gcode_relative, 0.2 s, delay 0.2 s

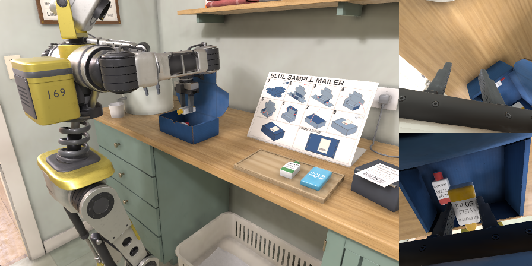R 482 24 978, -1 -1 -100, -1 -100 1, 39. L 463 255 1021, 17 0 -99, 62 -78 11, 50. Base. Camera -281 -837 1304, 65 67 -36, 71 -70 -2

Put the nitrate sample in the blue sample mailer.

T1 G91 G1 X0.3 Y0.0 Z-10.4 A0.0 B0.0 C0.0 S0.2
